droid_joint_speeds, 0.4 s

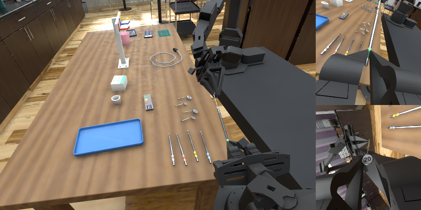R joints 42 4 118 83 39 159, 315 -66 994, 3 87 -49, 5 -49 -87, 17. L joints 38 18 118 95 48 52, 331 67 925, -5 -90 -44, -100 5 2, 5. Camera 537 320 1315, -10 -76 -64, -98 19 -7

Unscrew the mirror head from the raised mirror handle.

[-0.03, 0.03, 0.03, 0.07, 0.02, -2.23, 0.82, 0.00, 0.00, 0.00, 0.00, 0.00, -0.01, 0.99]
